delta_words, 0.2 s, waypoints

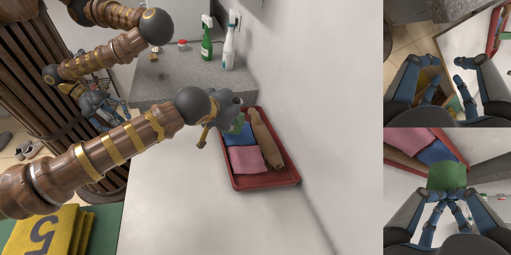R 106 423 462, 42 65 64, -33 -54 77, 10, tips 0 -15 177, 14 -1 176, -2 14 176, -12 2 176. L -330 534 532, 65 74 -17, 68 -47 56, 53, tips 0 37 179, 37 0 179, 0 -36 179, -37 0 179. Base. Camera 1419, -4 74 68, 100 5 0

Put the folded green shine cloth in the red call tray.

R right 11 down 2 away 8 tipaway 2 ccw 5 tipright 1 close 10t500506497i492502495m502492496r507499496 L right 0 close 1i500500500m500500500r500500500 B500500500
